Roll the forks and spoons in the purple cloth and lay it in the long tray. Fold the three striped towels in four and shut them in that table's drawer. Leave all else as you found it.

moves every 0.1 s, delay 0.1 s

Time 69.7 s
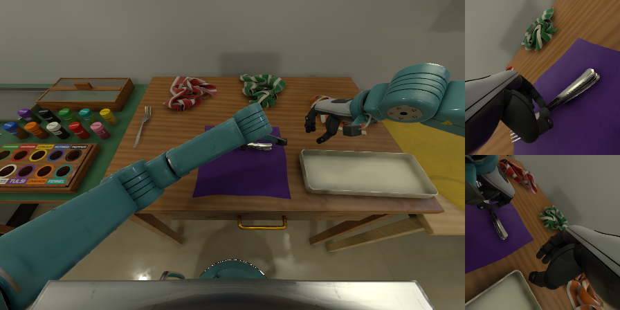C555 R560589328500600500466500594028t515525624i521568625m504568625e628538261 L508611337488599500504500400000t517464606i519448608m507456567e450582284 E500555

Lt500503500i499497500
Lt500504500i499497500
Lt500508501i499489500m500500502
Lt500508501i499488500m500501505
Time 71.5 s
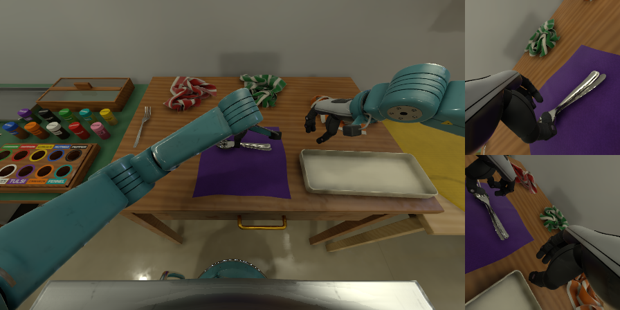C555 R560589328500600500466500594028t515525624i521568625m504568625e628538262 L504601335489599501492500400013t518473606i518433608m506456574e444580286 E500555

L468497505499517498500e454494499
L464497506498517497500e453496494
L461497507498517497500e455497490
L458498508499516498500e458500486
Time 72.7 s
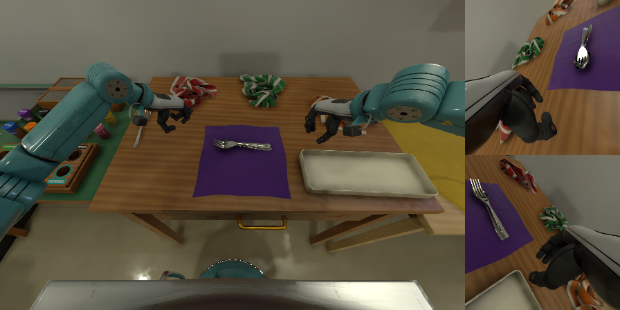C555 R560589328500600500466500594028t515525624i521568625m504568625e628538261 L456599346499600501427501432013t518473606i518433608m506456574e397571275 E500555

L461503513503516501500
L460505515503517502500
L460505516503517502500
L461506516503517501500
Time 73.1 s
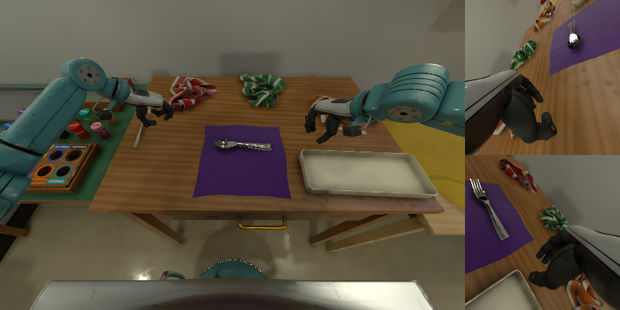C555 R560589328500600500466500594028t515525624i521568625m504568625e628538261 L439600352499600505413502451013t518473606i518433608m506456574e394567275 E500555

L463508515503517502500
L467509514503517502500
L470510513503516502500
L475512511503516502500
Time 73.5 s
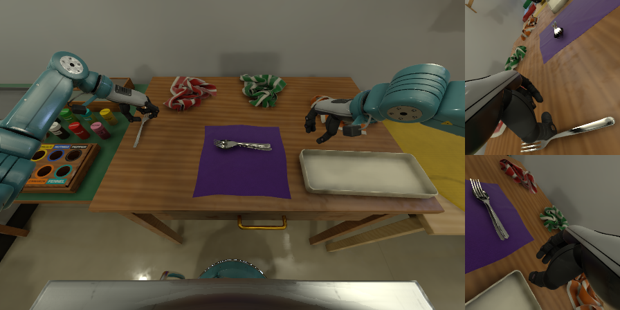C555 R560589328500600500466500594028t515525624i521568625m504568625e628538261 L424603358500600509404502474013t518473606i518433608m506456574e397563280 E500555

L481514509503516502500
L488517505503514502500
L494520502502511502500
L498521500501506501500
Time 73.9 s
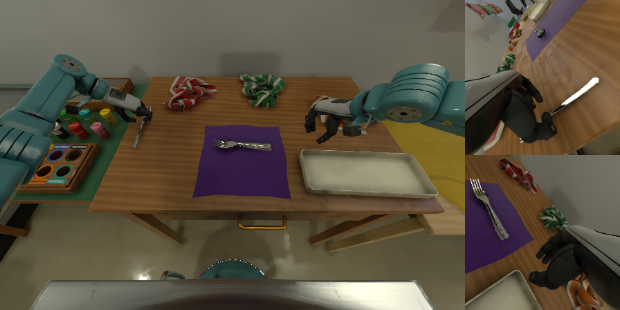C555 R560589328500600500466500594028t515525624i521568625m504568625e628538261 L417609361500599513400501495013t518473606i518433608m506456574e405557288 E500555

L500519500
L500512500
hold
hold
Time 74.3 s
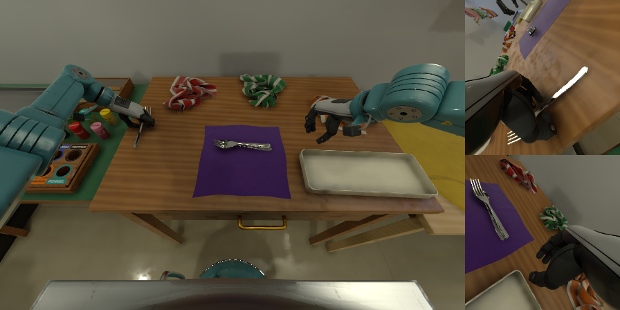C555 R560589328500600500466500594028t515525624i521568625m504568625e628538261 L417616361501599514400501498013t518473606i518433608m506456574e411555292 E500555

hold
Lt500495500i500505500
hold
Li500505500
Lt500498500i501505500
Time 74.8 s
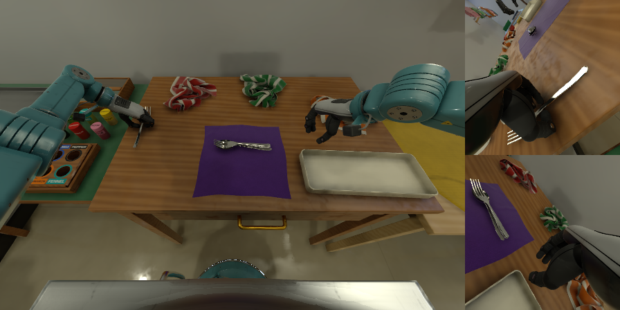C555 R560589328500600500466500594028t515525624i521568625m504568625e628538261 L417616361500599514400501498007t518469607i518437608m506456574e411556292 E500555

Li501505500
Lt500498500i501505500
Lt500497500i500505500
Lt500497500i500505500
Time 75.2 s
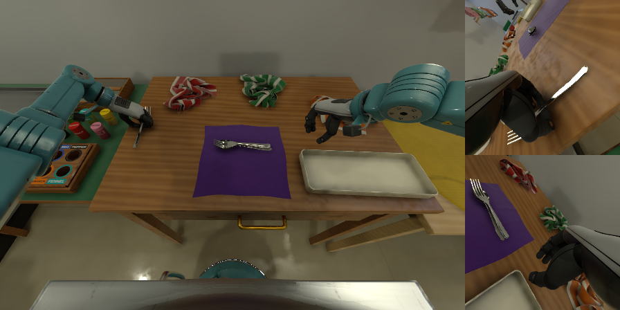C555 R560589328500600500466500594028t515525624i521568625m504568625e628538261 L417616361500599514400501498002t517467607i519443608m506456574e411556292 E500555

Lt500497500i500505500
Lt500501499i500501499
Lt501499498i501503497m500500499
Lt501496497i501504496m500500497
Lt501495497i501505497
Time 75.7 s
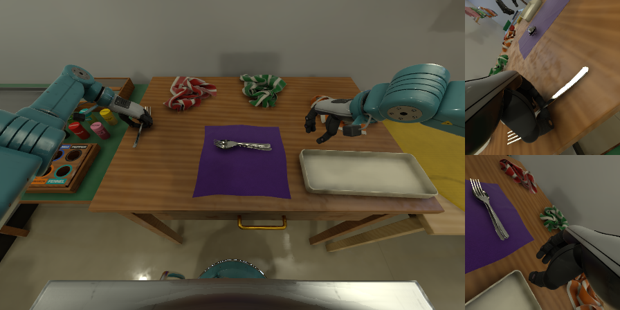C555 R560589328500600500466500594028t515525624i521568625m504568625e628538261 L417616361500599514400500498000t518466606i519446608m506456574e411556292 E500555

Lm500500497
Lt500495498m500500497
Li501505498m500500497
Lm500500497
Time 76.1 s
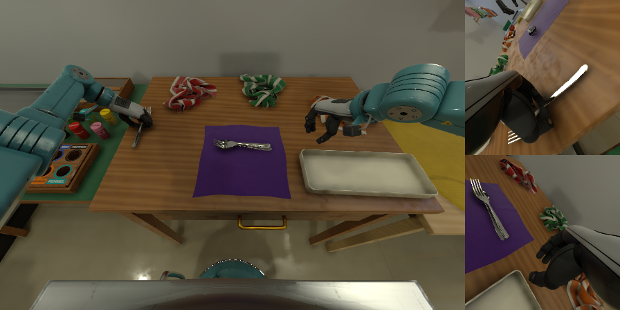C555 R560589328500600500466500594028t515525624i521568625m504568625e628538261 L417616361500599514400501498000t518464605i519447607m506456570e411556292 E500555

hold
Lm500500497
L500499500
L500497500m500500497
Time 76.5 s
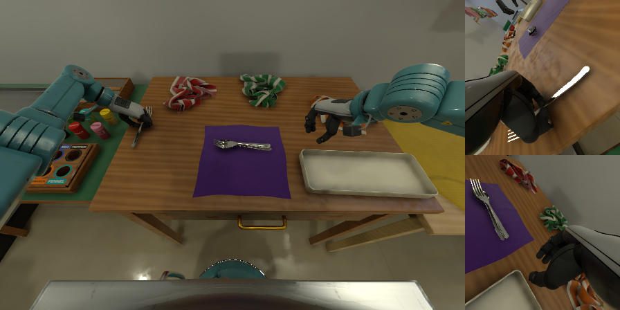C555 R560589328500600500466500594028t515525624i521568625m504568625e628538261 L417616361500599514400501498000t518464605i519447607m506456567e411556292 E500555

L500494499
L501491498
L501489497m500499499
L501488497
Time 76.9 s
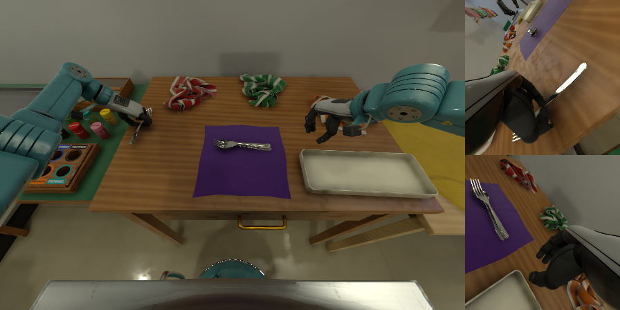C555 R560589328500600500466500594028t515525624i521568625m504568625e628538261 L417614361500599514400500498000t517464605i519447607m506456564e408557290 E500555

L501489497
L501489497
L501489496
L501489496
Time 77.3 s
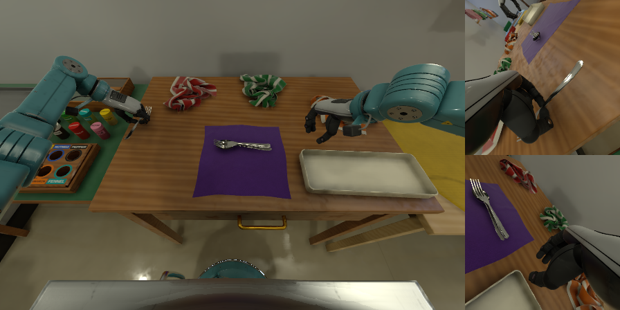C555 R560589328500600500466500594028t515525624i521568625m504568625e628538261 L418609360500599514400500498000t517464605i519447607m506455563e404558287 E500555

L501491497
L501493499
L500496499
L500498500
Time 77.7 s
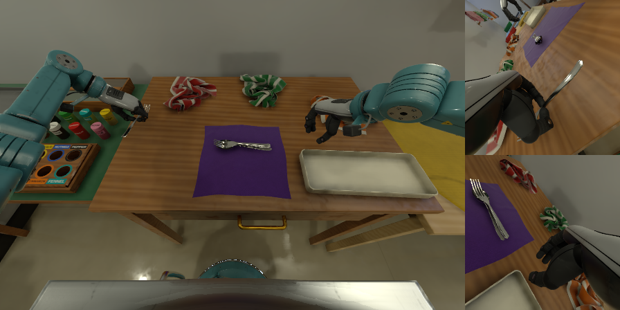C555 R560589328500600500466500594028t515525624i521568625m504568625e628538261 L418605359500599514400500498000t517464605i519447607m506455563e402559286 E500555

hold
hold
L505498498500497500500
L511496496500494500500
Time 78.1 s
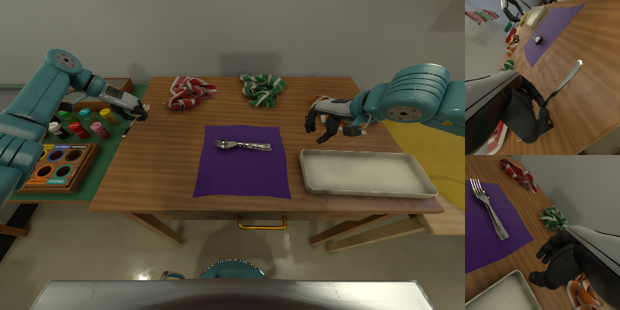C555 R560589328500600500466500594028t515525624i521568625m504568625e628538261 L418605358500599514400501498000t517464605i519447607m506455563e402559286 E500555

L517494493500491501500e485510484
L523493491500488500500
L526492490500486500500
L526492490500486499500
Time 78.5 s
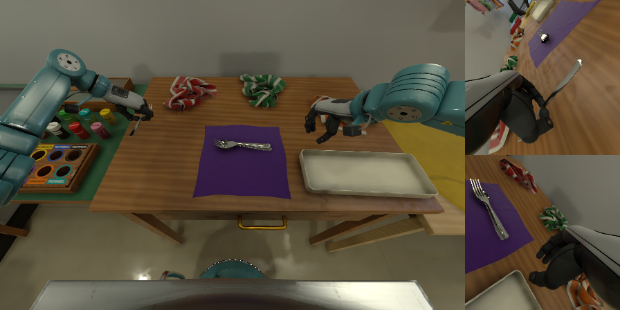C555 R560589328500600500466500594028t515525624i521568625m504568625e628538261 L425602356497599514401500486000t517464605i519447607m506455563e396563280 E500555

L526493491500486499500
L526494491500487499500
L525494491500487500500
L525495492500486500500
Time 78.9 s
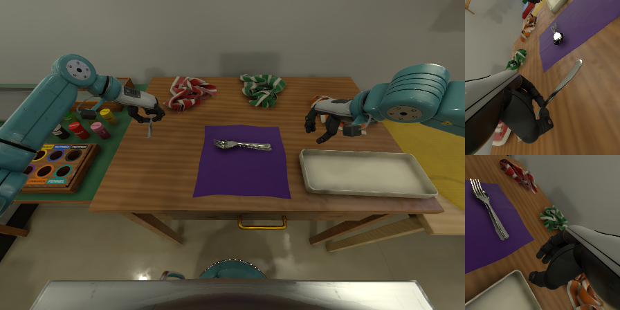C555 R560589328500600500466500594028t515525624i521568625m504568625e628538261 L436599352495599513406500466000t517464605i519447607m506455563e393566275 E500555

L525495493500486499500
L525497493500487499500
L525499493500487500500
L525500493501487501500
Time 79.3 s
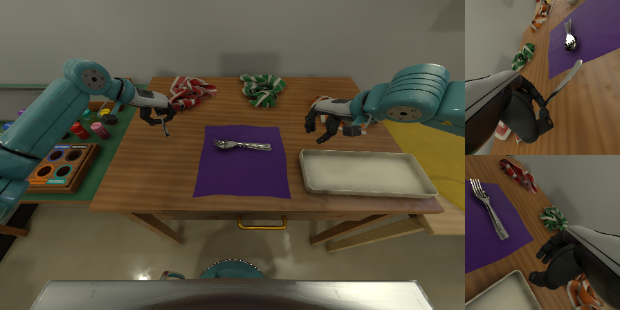C555 R560589328500600500466500594028t515525624i521568625m504568625e628538261 L446598349493599512415500448000t517464605i519447607m506455563e393568273 E500555

L524500494501487503500
L524500494502487503500
L525499494502487504500
L525500494502487504500t502495498
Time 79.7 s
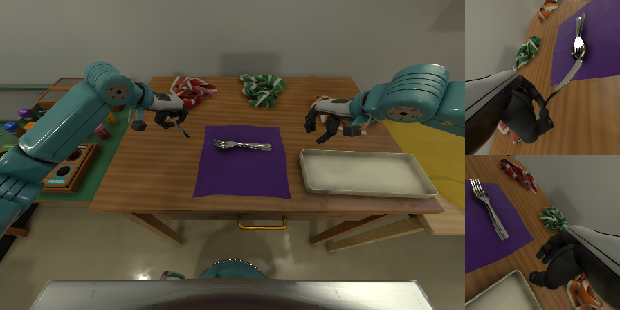C555 R560589328500600500466500594028t515525624i521568625m504568625e628538261 L457597346487598512426499433000t517464605i519447607m506455563e397571275 E500555

L524500495503487504500
L523501495503487504500
L524501495502487504500
L524501495502487504500
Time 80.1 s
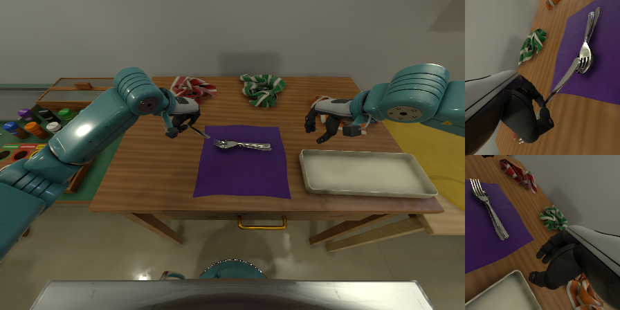C555 R560589328500600500466500594028t515525624i521568625m504568625e628538261 L466598344479597513441498420000t518464606i519447608m506455563e406574280 E500555

L524501495502487504500
L523501495502487504500
L523502496503487504500
L524502496503487504500e531499511
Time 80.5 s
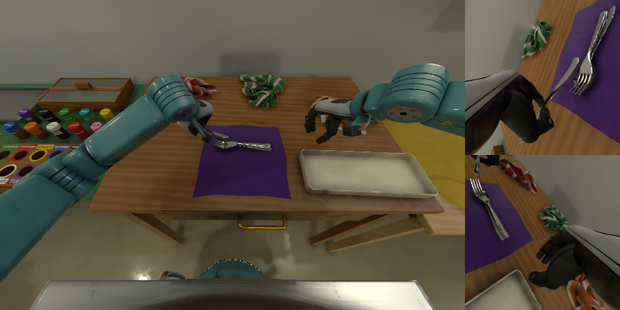C555 R560589328500600500466500594028t515525624i521568625m504568625e628538261 L476598341472595511457498410000t519464606i519447608m506455563e418576285 E500555

L524502496502488504500
L524502496502488504500
L524503496502487504500
L524502497502487504500
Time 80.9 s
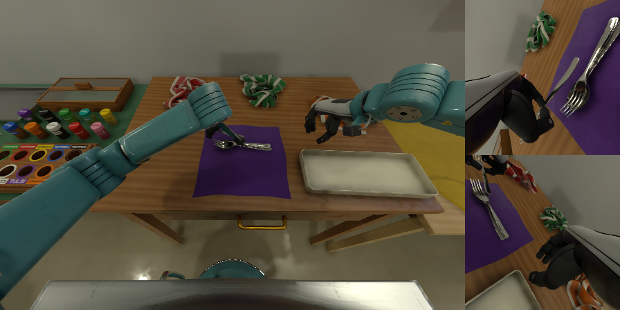C555 R560589328500600500466500594028t515525624i521568625m504568625e628538261 L486599340465593508475499403000t519464606i519447608m506455563e431576288 E500555

L524502498503487504500
L524503498503488504500
L526507498502489503500e534489503
L527510498501491502500e530484505
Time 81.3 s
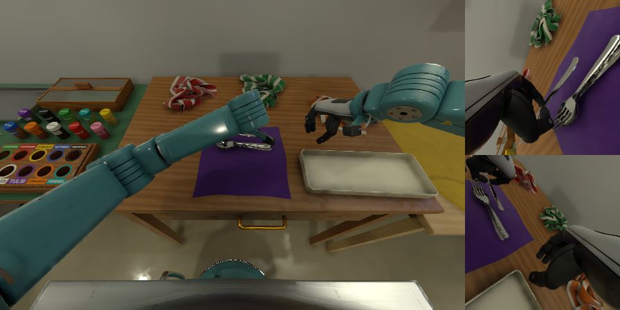C555 R560589328500600500466500594028t515525624i521568625m504568625e628538261 L496600339458591504494502400000t519464606i519447608m506455563e447575290 E500555

L524517499500493501500e526485503
L520522499500494500500e521489501
L511520499500496499500e512494500
L504515500e503499500
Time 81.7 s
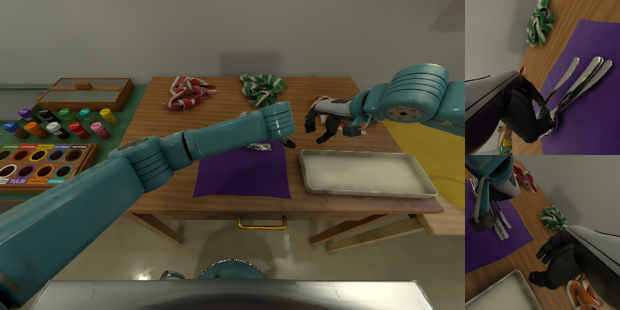C555 R560589328500600500466500594028t515525624i521568625m504568625e628538262 L506607338456590500506503400000t519464606i519447608m506455563e459569291 E500555

Le499500500
L500502500
hold
Lt501496499
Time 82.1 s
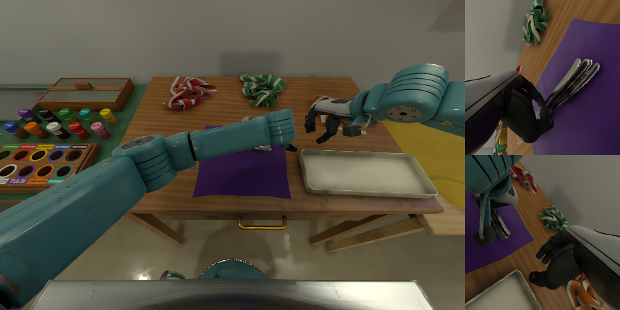C555 R560589328500600500466500594028t515525624i521568625m504568625e628538262 L507611338457590499507502400000t518464605i519447608m506455563e460568291 E500555

Lt500497500i500504498
Lt500499500i500501499
Lt500500499i500499500
Lt500501499i500499500
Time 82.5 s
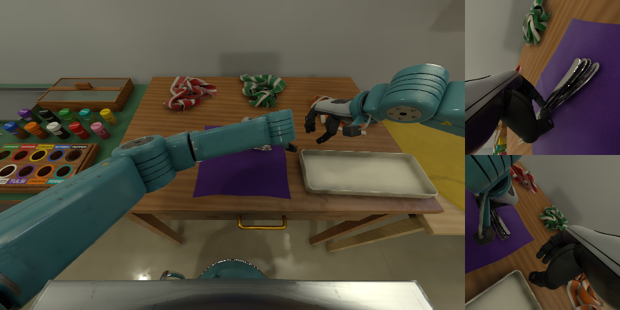C555 R560589328500600500466500594028t515525624i521568625m504568625e628538261 L507611338457590499507502400000t518465606i519447608m506455563e460569291 E500555

Lt500502499i500498500
Lt500503500i500498500
Lt500506500i500493499m500500502
L500500500t499508502i498488500m500501505
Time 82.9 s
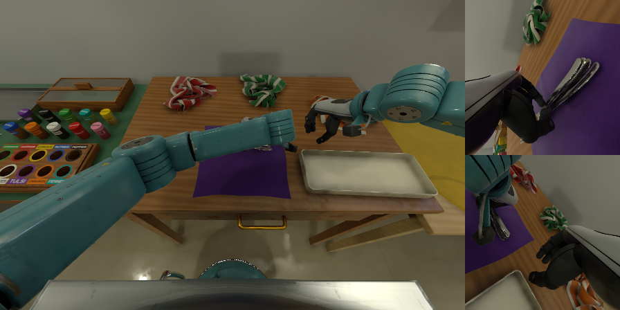C555 R560589328500600500466500594028t515525624i521568625m504568625e628538261 L507611338457590499507502400003t518467605i519445608m506455563e460569291 E500555

Lm500500506
Lt500502500m500500506
Lm500500506
Lt500499500
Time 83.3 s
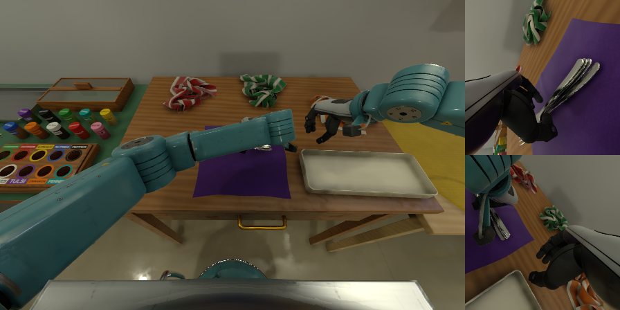C555 R560589328500600500466500594028t515525624i521568625m504568625e628538261 L507611338457590499507502400016t517475607i517433608m506456569e460569291 E500555

hold
Lm500500501
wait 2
R497502506500502500500 L503495498
R493503513500506500500 L506489497e503491504
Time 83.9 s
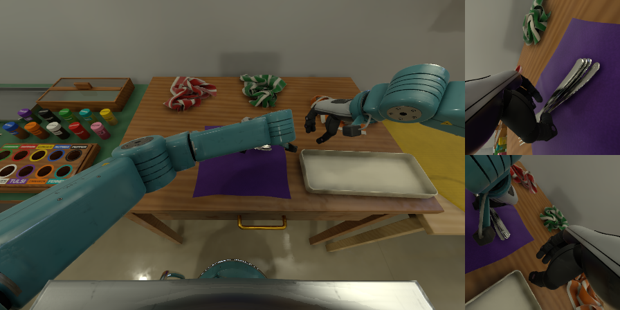C555 R560589328500600500466500594028t515525624i521568625m504568625e628538261 L507611338457590499507502400015t518474607i517432608m506456574e460569291 E500555

R488505520500509499500 L505482498501501497500e496485508
R482507524500511499500 L501479500501501493500e487484511
R477509525500511500500 L498477501501502490500e480485511
R476509523500511500500 L496479502501502489500e476486510
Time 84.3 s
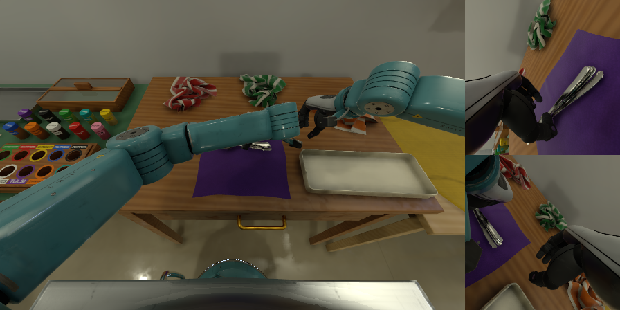C555 R555591335500600500477500597028t515525624i521568625m504568625e622540271 L509604337461592501506503400015t518474607i517432608m506456574e458564294 E500555

R479508520501509500500 L494485504501502489500e475489508
R482508516501507500500 L492493505500502489500e474496505
R484508514501505500500 L486497507500502490500
R486508513502504500500 L479498509500501491500
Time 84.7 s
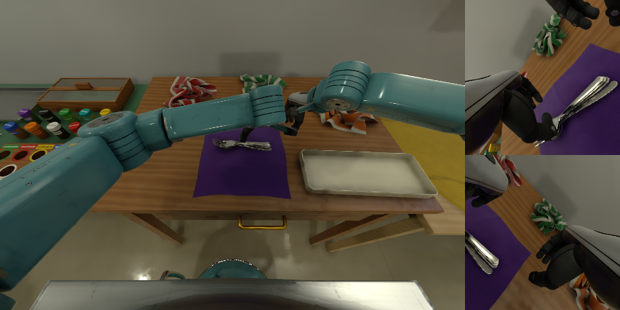C555 R546594344500600500490500600028t515525624i521568625m504568625e612542281 L507598339476597503503504400015t518474607i517432608m506456574e448559297 E500555

R487508512502503500500 L472499512500501491500
R488507510502503500500 L467500515500501491500
R490507509502503500500 L461500518500501491500
R492507507501503500500 L458500518500502492500
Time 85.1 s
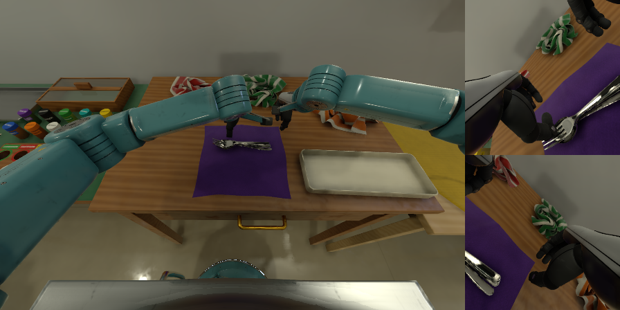C555 R541598349500600502496498600028t515525624i521568625m504568625e605545286 L496597343490599503502504400015t518474607i517432608m506456574e432562296 E500555

R495505504501503500500 L465499515500501494500
R497503502 L476500510500501496500
L488500505
L496500502500500499500
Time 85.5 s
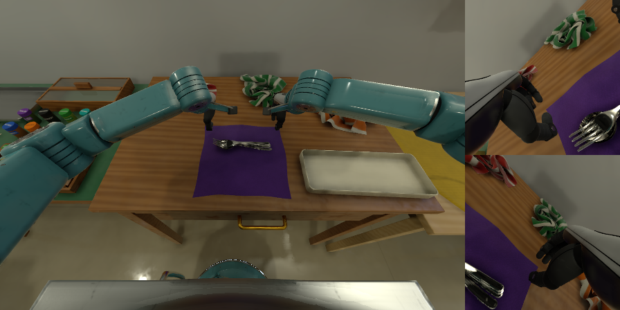C555 R538600351500600504500496600028t515525624i521568625m504568625e602546288 L483597350499600503500503400015t518474607i517432608m506456574e418563292 E500555

hold
L500500500
hold
Lt500502504i499496506m500500504
Lt500512513i498485515m499499520
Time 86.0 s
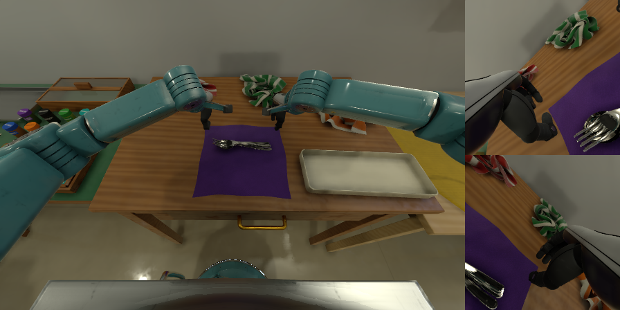C555 R538600351500600504499496600028t515525624i521568625m504568625e602546288 L482597350500600503500503400015t518474607i517432608m506456574e417563292 E500555

Lt500524517i502471516m498478542
Lt499530512i505469508m498445545
Lt499525504i503483502m499447529
Lt498514499i503492499m500465508
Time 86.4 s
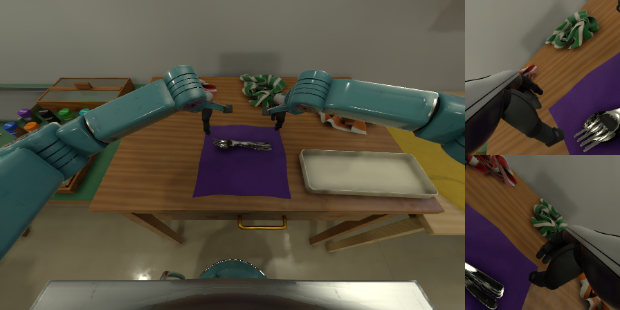C555 R538600351500600504499496600028t515525624i521568625m504568625e602546288 L481597350500600503500503400077t517502625i519399625m504421624e417563292 E500555

Lt498507498i502497499m500482499
Lt499503499
hold
hold
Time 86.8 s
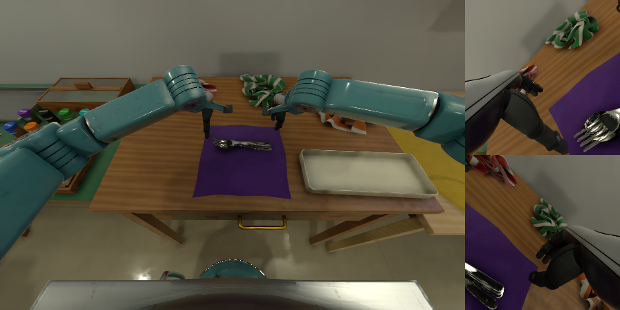C555 R538600351500600504499496600028t515525624i521568625m504568625e602546288 L482597350500600503500503400096t515512623i521398625m504394625e416563292 E500555

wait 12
Lt500497501i500498500m500502501
R500501500 L500501501t500489502i500504500m500507501
R500502501 L500503501t500484501i500510500m500513500
R501503501 L500504502i500512500m500511500
R501504502 L499505502t500491500i500510500m500511500
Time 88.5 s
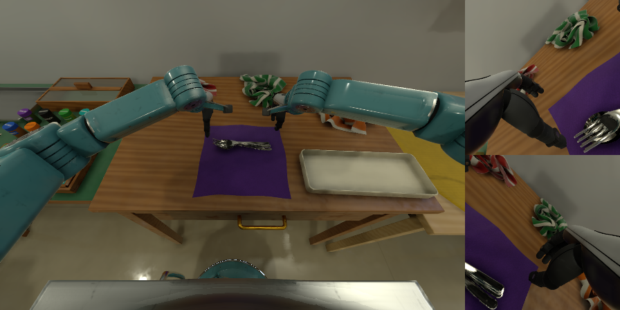C555 R538600351500600504499496600028t515525624i521568625m504568625e602546288 L481598350500600503500503400085t515502625i521403626m504401626e417563291 E500555

R501504502 L499505503t500490500i500511500m500512500
R500504502 L499505503t500486500i500511500m500512500
R501504501 L500505503i500511500m500512500
R501504501 L500505503t500490500i500512500m500512500
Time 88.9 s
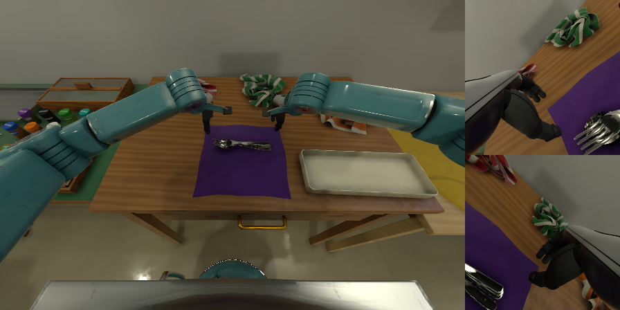C555 R538602352500600504499496600028t515525624i521568625m504568625e602547288 L481600351500600503500503400057t515488625i521418626m504416625e417564291 E500555

R501504502 L499505503t500491500i500511500m500512500
R501504502 L499505503t500496500i500506500m500505500
R501504501 L499505503t500497500i500503500m500504500
R501504501 L500505503t500499499i500503499
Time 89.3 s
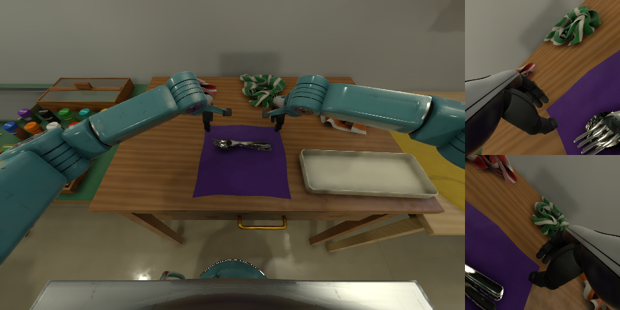C555 R539603353500600504499496600028t515525624i521568625m504568625e602548288 L481602353500600503500503400032t515477625i521431626m504429626e417565291 E500555

R501504502 L500505503t500494499i500505499m500503499
R500504502 L499506503t500499500i500501500m500501500
R500504502 L499506503t500496500i500501500m500501500
R501504502 L499505503t500501500i500497500
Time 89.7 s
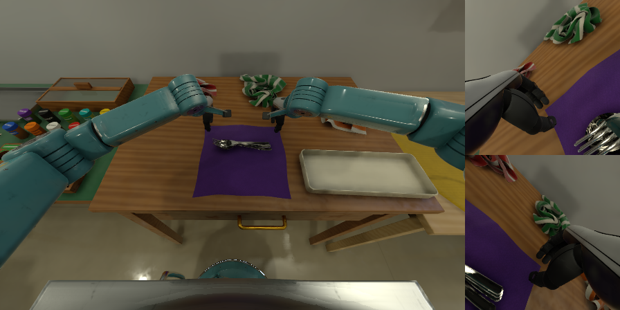C555 R539605354500600504499496600028t515525624i521568625m504568625e601549288 L481604354500600503500503400026t515474624i521434625m504432625e417565291 E500555

R501504501 L500505503
R501504501 L500505503
R501504502 L499505503
R501504502 L499505502
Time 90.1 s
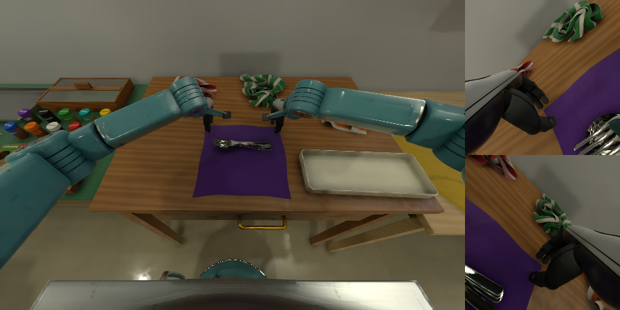C555 R539607354500600504499496600028t515525624i521568625m504568625e601549288 L480607355500600503500503400028t515474624i521432625m504432625e418566291 E500555

R500503501 L499504502
R500502501
L500501501
hold
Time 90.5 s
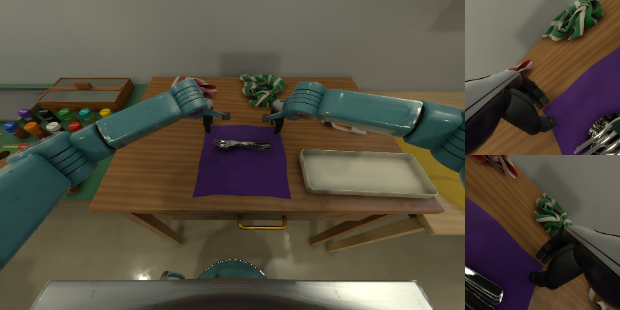C555 R540608355500600504499496600028t515525624i521568625m504568625e601550288 L480608356500600503500503400028t515475624i521432625m504432625e418567290 E500555

hold
hold
R500502500 L500501500
R500503500 L500503500
R500505500 L500505500
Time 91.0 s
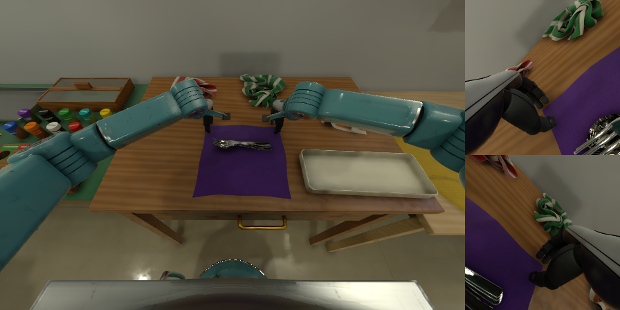C555 R540608355500600504499496600028t515525624i521568625m504568625e601550288 L480608356500600503500503400028t515475624i521432625m504432625e418567290 E500555

R500506500 L500506500
R500506500e500499500 L500507500
R500506500 L500507500
R500504500 L500505500
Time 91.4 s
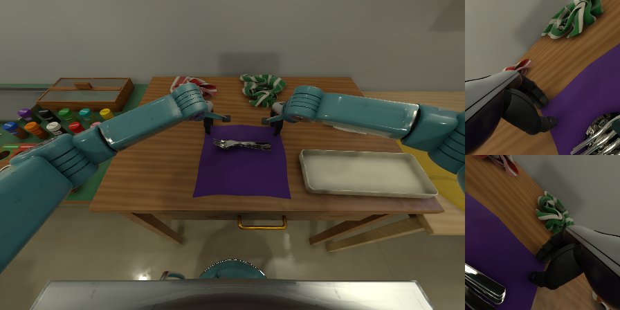C555 R540611355500600504499496600028t515525624i521568625m504568625e600551288 L480611356500600503500503400028t515475624i521432625m504432625e419568290 E500555

R500504500 L500503500
R500503500
hold
Rt501499500 Lt500501501
hold
Rt501502500i500498500m500497500 Lt500499500i500501500m500503500
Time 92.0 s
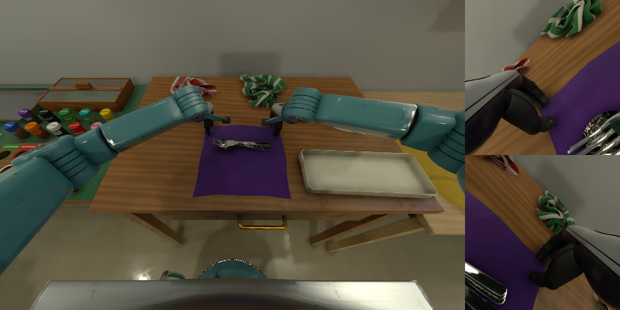C555 R540612355500600504499496600027t514526624i521568625m504568625e600551289 L480612357500600503500503400028t515474624i521432625m504432625e419568290 E500555

Rt501504500i500496500m500495500 Lt500495500i500504500m500505500
Rm500495500 L499503500m500505500
Rt501504500i500496500m500495500 Li500504500m500505500
Rt500504500i500496500m500495500 Lt500495500i500504500m500505500
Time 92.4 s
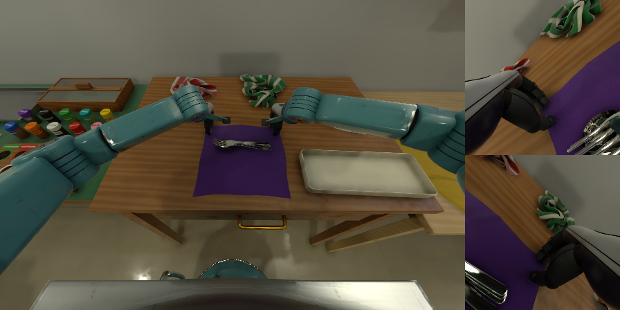C555 R540612355500600503499497600021t515528624i521564625m504563625e600551289 L480612356500600503500503400021t515472625i521435625m504437625e419568290 E500555

Ri500496500m500495500 Lt500495500i500504500m500505500
Rt500504500i500496500m500495500 Lt500494500i500504500m500505500
Rt500504500i500496500m500495500 Lt500494500i500504501m500505500
Rt500505500i500496500m500495500 Lt500493500i500504501m500505500
